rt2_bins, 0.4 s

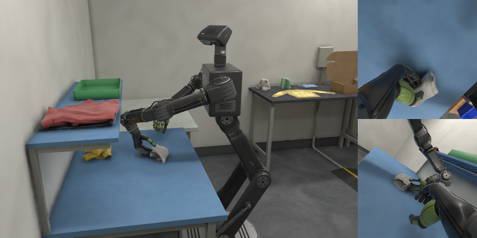R 341 -176 892, 21 44 -87, 36 80 49, 42, tips 15 18 125, 21 75 125, 4 76 125, -13 76 122, -28 78 110. L 399 20 866, -87 34 -35, -33 13 94, 17, tips 15 -31 124, 21 -62 125, 4 -63 126, -13 -63 121, -28 -65 110. Base. Camera 359 1653 1574, -6 -95 -31, -100 7 -1

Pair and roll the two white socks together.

0 128 128 128 128 128 128 143 128 128 128 128 128 128 128 128 128 128 128 128 128 128 128 126 129 129 109 82 129 188 128 130 128 128 126 128 128 126 128 128 126 128 128 126 128 128 128 128
